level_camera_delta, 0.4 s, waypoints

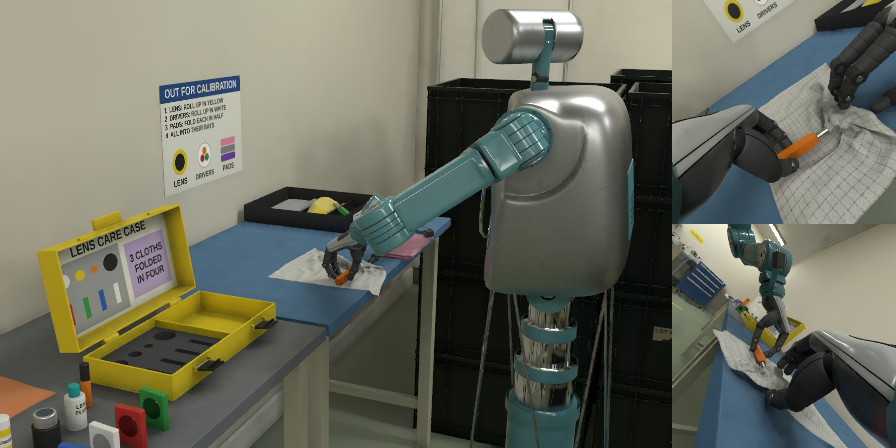R 82 611 1951, -46 77 -45, -55 -64 -54, 36, tips 15 21 124, 21 72 126, 4 72 125. L 26 624 1839, 7 98 20, 91 2 -41, 17, tips 16 -33 123, 21 -64 125, 4 -65 125. Base. Camera 1462, 0 26 97, 100 -1 0

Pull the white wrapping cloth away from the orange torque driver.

R491500489500500500499t500500500i500500500m500500500 L500501500500500500485t502479492i500514495m500507497
